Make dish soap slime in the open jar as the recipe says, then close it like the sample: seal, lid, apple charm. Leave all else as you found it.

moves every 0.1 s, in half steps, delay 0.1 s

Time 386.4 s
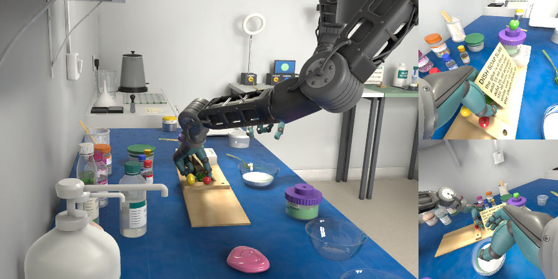C514 R541569548475564428406501534058t515510624i524583626m506584625r490540566e611495645 L498598537543588519575476438037t515480625i523427626m506428625r490459566e560521458

Lt500494500i500506500m500505500
Lt500495500i500506500m500506500
Lt500495500i500506500m500505500
L500500500t500495500i500506500m500506500
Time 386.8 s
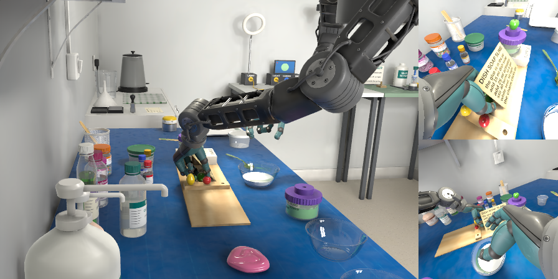C514 R541569548475564428406501534058t515510624i524583626m506584625r490540566e611495645 L498598537543588519575476438023t515472625i524435626m507434626r490459566e560521458

Lt500498499i500502499m500502499
Lt500493498i500503499m500503498r500500499
Lt501488496i499505498m499505497r500500497
Lt501485496i499506498m499507497
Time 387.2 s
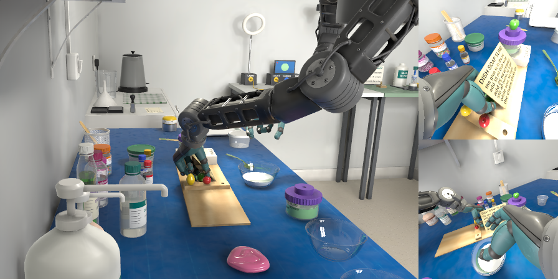C514 R541569548475564428406501534058t515510624i524583626m506584625r490540566e611495645 L498598537544588519575476438020t515472625i524438626m507435625r490459565e560521458

Lr500500497
Li499506498r500500497
hold
Lr500500497
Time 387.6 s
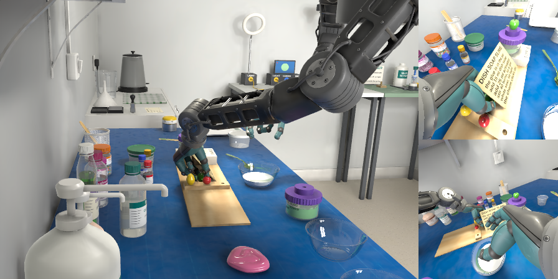C514 R541569548475564428406501534058t515510624i524583626m506584625r490540566e611495645 L498598537544588519575476438019t515471624i524438625m506435625r490459561e560521458

hold
Lr500499497
L497496497
L493490496
